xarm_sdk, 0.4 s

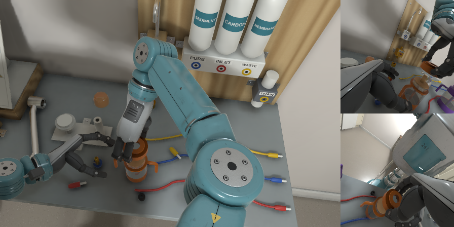R 440 -51 162, 0 0 -100, -100 7 0, 51, tips 15 14 124, 22 80 125, 4 80 125. L 411 22 81, 31 -85 -42, -94 -34 0, 76, tips 15 -1 125, 21 -92 126, 4 -93 126. Base. Camera 185 -211 731, 54 18 -82, 42 -90 8
right.set_servo_cartesian([440.0, -51.3, 162.3, -179.8, 0.2, -94.1])
right.set_gripper_position(455)
right.move_thumb(15.1, 13.6, 124.3)
right.move_index(21.6, 80.5, 125.3)
right.move_middle(3.8, 79.5, 124.9)
left.set_servo_cartesian([411.0, 21.8, 81.1, -179.5, -64.9, -70.3])
left.set_gripper_position(674)
left.move_thumb(15.2, -1.3, 124.6)
left.move_index(21.3, -92.3, 125.6)
left.move_middle(4.4, -92.5, 125.8)
base.move(0.0, 0.0, 0.0)

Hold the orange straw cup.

right.set_servo_cartesian([438.9, -51.5, 151.5, -180.0, 0.0, -87.4])
right.set_gripper_position(322)
right.move_thumb(15.9, 33.3, 121.2)
right.move_index(20.3, 66.2, 123.3)
right.move_middle(4.0, 72.6, 123.9)
left.set_servo_cartesian([411.1, 21.7, 81.2, -179.6, -64.8, -70.2])
left.set_gripper_position(675)
left.move_thumb(15.2, -0.9, 124.6)
left.move_index(21.3, -92.5, 125.6)
left.move_middle(4.5, -92.7, 125.9)
base.move(-0.1, 0.1, 0.0)
